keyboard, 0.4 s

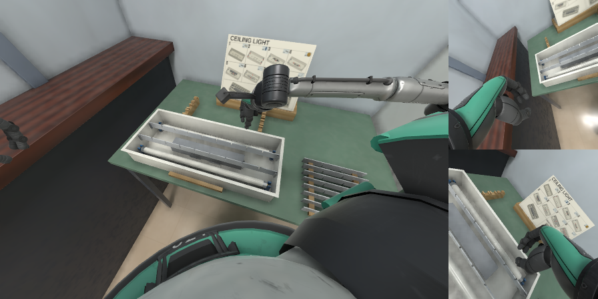R 79 359 377, 1 100 1, -9 -1 100, 15, tips 15 31 125, 24 62 125, 6 61 125, -10 41 66, -21 39 60. L -436 252 177, 0 100 0, 3 0 -100, 18, tips 15 -30 124, 24 -63 125, 6 -64 125, -10 -40 66, -21 -40 59. Base. Head -22 53. Camera 593, 1 81 59, 100 -1 0

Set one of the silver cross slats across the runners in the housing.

R> d86 f29 w14 e5 x1 L> x1
